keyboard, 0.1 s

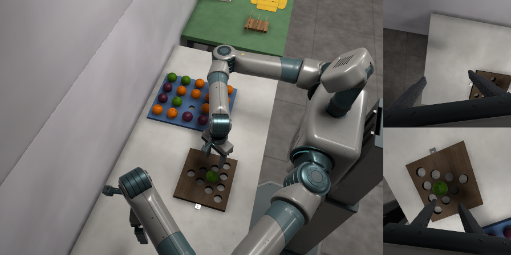R 123 1183 680, 0 100 0, -69 0 72, 67. L -127 1006 357, 0 100 0, -2 0 100, 128. Camera 2079, 2 81 58, 100 -2 0

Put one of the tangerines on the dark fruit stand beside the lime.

R> d3 r2 w22
